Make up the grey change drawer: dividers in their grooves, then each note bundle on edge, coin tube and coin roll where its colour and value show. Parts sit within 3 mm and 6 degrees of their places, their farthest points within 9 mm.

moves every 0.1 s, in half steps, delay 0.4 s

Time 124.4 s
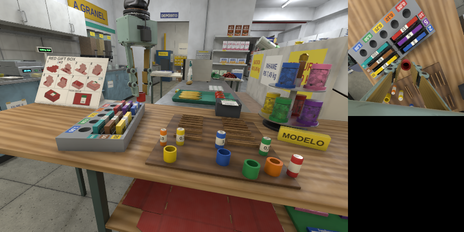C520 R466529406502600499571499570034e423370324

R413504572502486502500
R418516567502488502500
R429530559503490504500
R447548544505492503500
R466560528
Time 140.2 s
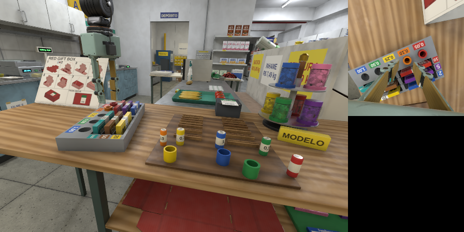C520 R430539417500600501550499587051e405373336

R579500418
R579500418
R579502416
R579502416
R579500416
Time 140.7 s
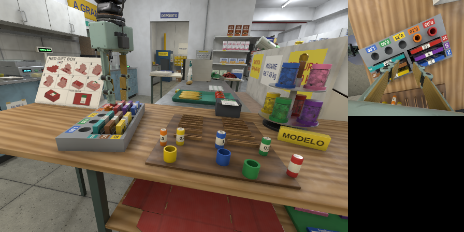C520 R449535396499600501550499587051e414365323

R579500418
R579500418
R577502418
R577502416
R577504418
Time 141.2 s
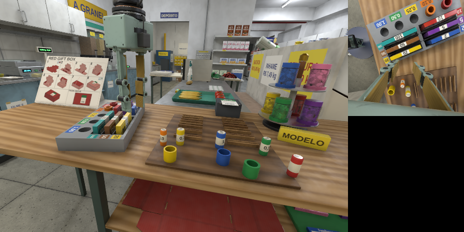C520 R469535374499600502550499587051e425362310

R574506423
R564520432
R552534447
R535540466
R519536481
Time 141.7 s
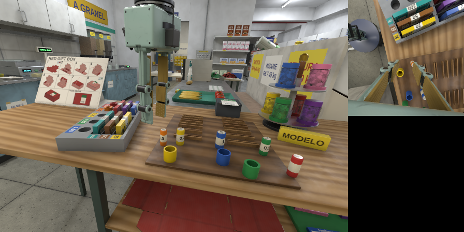C520 R489535353499600502550499587051e436360299

R507520493
hold
R500500500
hold
R500504500
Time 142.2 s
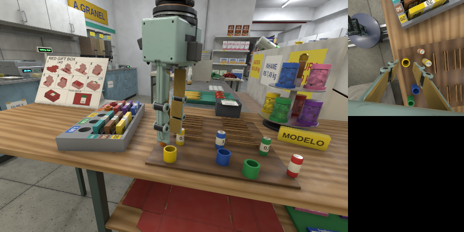C520 R499543342499600501550500587051e446364296

R500512500
R500522500
R500538500
R500548500
R500544500
